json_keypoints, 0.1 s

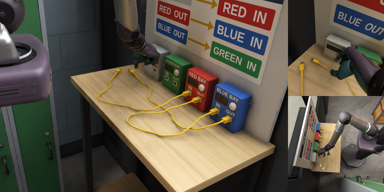R 544 299 963, -1 37 -93, 98 19 6, 18, tips 15 23 125, 15 70 125, 7 43 74, -10 40 66, -21 39 59. Base. Camera 90 -689 1413, 38 79 -48, 91 -41 5
{"arm": {"points": [545.4, 254.6, 1074.7, 525.4, 295.2, 961.9, 563.1, 302.4, 964.4], "thumb": [15.1, 23.2, 124.7], "index": [15.1, 70.0, 125.1], "middle": [6.5, 43.4, 74.0], "ring": [-10.1, 40.0, 66.1], "little": [-21.2, 38.9, 59.4]}, "base": [0.0, 0.0, 0.000]}

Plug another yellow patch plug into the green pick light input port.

{"arm": {"points": [541.1, 302.7, 1059.1, 517.6, 351.4, 950.2, 556.0, 354.8, 950.3], "index": [15.0, 69.6, 125.0], "middle": [6.5, 43.1, 73.9], "ring": [-10.2, 39.9, 66.1], "little": [-20.9, 39.0, 59.4]}, "base": [0.1, 0.0, 0.000]}
